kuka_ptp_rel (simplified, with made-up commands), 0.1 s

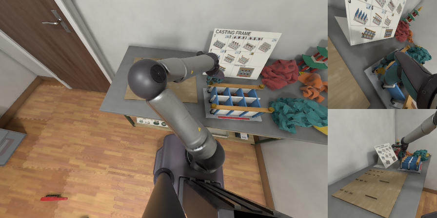R joints -61 48 -81 112 34 34 30, 510 -67 118, 0 0 -100, 53 -85 0, 18, tips 13 32 124, 24 62 125, 7 66 125, -10 42 56, -22 41 51. Torso joints 606. Base. Camera 5 164 671, 44 6 -90, 14 -99 0

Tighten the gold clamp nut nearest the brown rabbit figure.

PTP_REL {A1 -0.24, A2 0.94, A3 -0.66, A4 -0.17, A5 0.51, A6 0.96, A7 0.78}
GRIP(2.7)
